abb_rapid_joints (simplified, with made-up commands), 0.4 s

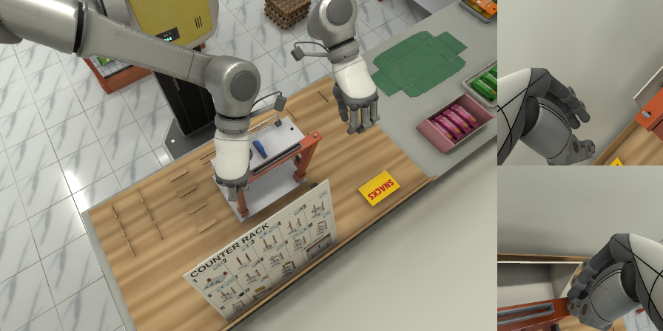R joints 129 43 -120 114 87 -70 129, 651 -109 1132, 1 0 -100, 78 -63 1, 5, tips 17 38 133, 24 49 131, 6 70 136, -11 46 60. L joints 118 69 -121 126 40 -49 93, 673 183 1152, 30 8 -95, -94 23 -27, 24, tips 15 -30 134, 25 -70 135, 7 -70 136, -12 -71 132. Torso joints 732. Base. Camera 832 -191 1701, -33 19 -92, 54 84 -2
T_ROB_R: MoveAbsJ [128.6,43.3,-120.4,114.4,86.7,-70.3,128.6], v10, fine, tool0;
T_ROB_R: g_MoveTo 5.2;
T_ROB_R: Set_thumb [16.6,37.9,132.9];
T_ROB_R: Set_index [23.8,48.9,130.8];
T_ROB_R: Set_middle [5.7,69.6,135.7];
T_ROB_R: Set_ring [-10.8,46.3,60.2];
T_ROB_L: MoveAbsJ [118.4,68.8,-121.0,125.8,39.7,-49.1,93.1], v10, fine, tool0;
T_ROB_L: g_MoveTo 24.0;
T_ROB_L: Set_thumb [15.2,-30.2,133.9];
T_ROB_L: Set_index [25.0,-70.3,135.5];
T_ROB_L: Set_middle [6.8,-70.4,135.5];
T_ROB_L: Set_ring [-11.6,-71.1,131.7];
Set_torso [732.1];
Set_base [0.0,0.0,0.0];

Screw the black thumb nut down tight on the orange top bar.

T_ROB_R: MoveAbsJ [128.7,43.4,-120.3,114.5,86.9,-70.4,128.5], v10, fine, tool0;
T_ROB_R: g_MoveTo 0.0;
T_ROB_R: Set_thumb [9.6,62.8,122.9];
T_ROB_R: Set_index [21.8,43.9,128.8];
T_ROB_R: Set_middle [5.4,46.1,124.5];
T_ROB_R: Set_ring [-10.8,45.9,60.3];
T_ROB_L: MoveAbsJ [118.5,68.8,-121.0,125.9,39.7,-49.2,93.1], v10, fine, tool0;
T_ROB_L: Set_thumb [15.6,-30.2,133.9];
T_ROB_L: Set_index [25.2,-70.1,135.8];
T_ROB_L: Set_middle [6.8,-70.6,135.6];
Set_base [0.1,0.1,0.0];
